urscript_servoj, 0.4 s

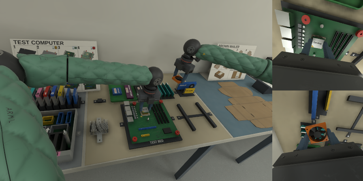R joints 91 48 -89 99 -89 91 -59, 812 -250 933, 0 0 -100, -94 -35 0, 59. L joints 95 32 -102 115 90 -79 -97, 653 13 856, -1 0 -100, 0 -100 0, 39. Torso joints 579. Base. Camera 208 247 1380, 72 -27 -64, -23 -96 14
servoj([1.5902, 0.8316, -1.5558, 1.7330, -1.5602, 1.5941, -1.0277]) # right
rq_move(119) # right
servoj([1.6552, 0.5577, -1.7814, 2.0125, 1.5678, -1.3852, -1.6955]) # left
rq_move(165) # left
set_torso([0.579])
set_base([0.000, 0.000, 0.0000])

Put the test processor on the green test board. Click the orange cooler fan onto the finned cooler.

rq_move(132) # right
servoj([1.6495, 0.5613, -1.7812, 2.0208, 1.5602, -1.3774, -1.6810]) # left
rq_move(174) # left
set_base([0.000, 0.000, -0.0002])
